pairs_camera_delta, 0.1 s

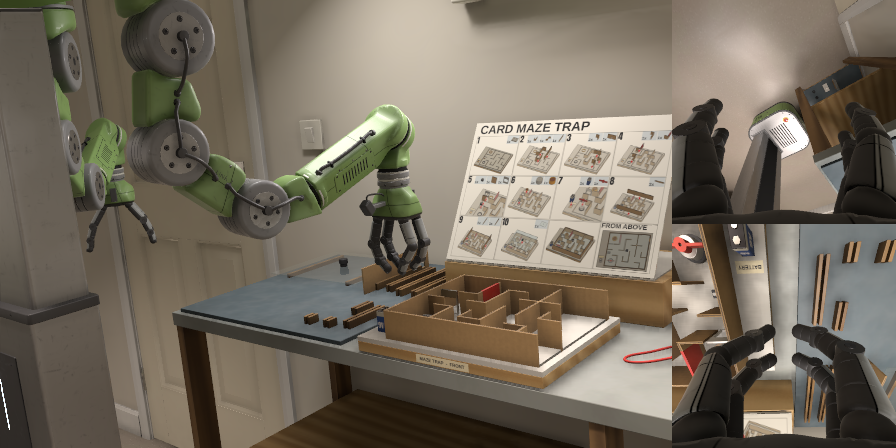R 121 76 1451, 10 98 18, -73 -5 68, 17, tips 18 -16 147, 18 16 146, -18 17 147, -18 -16 146. L -520 42 1873, 10 98 18, 97 -14 21, 126, tips 18 74 147, 18 -74 147, -18 -74 147, -18 74 147. Base. Camera 462, -10 -98 -18

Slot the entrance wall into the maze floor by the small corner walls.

R: position x=-5 y=-11 z=+63 rotation rx=+0.5 ry=-0.1 rz=+0.2 grip=-1 thumb thumb_x=+0 thumb_y=+0 thumb_z=+0 index index_x=+0 index_y=+1 index_z=+0 middle middle_x=+0 middle_y=+0 middle_z=+0 ring ring_x=+0 ring_y=+0 ring_z=+0 | L: position x=+0 y=+0 z=+0 rotation rx=+0.0 ry=+0.0 rz=-0.1 | base forward=+0 left=+0 turn_left=+0.0
